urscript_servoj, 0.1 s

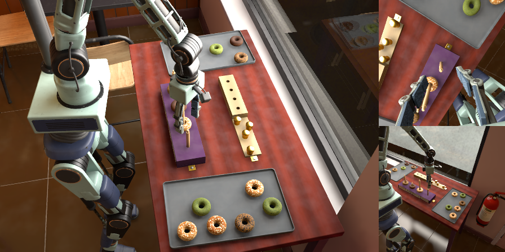R joints -15 15 -34 128 13 40 10, 373 -98 183, -1 0 -100, -62 -79 0, 70. Torso joints 436. Base. Camera 359 -908 1113, 2 64 -76, 100 -4 -1
servoj([-0.2545, 0.2630, -0.5884, 2.2417, 0.2285, 0.7017, 0.1723])
rq_move(126)
set_torso([0.436])
set_base([0.000, 0.000, 0.0000])

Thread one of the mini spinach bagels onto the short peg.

servoj([-0.0932, 0.3689, -0.5616, 2.1800, 0.3144, 0.6764, -0.0198])
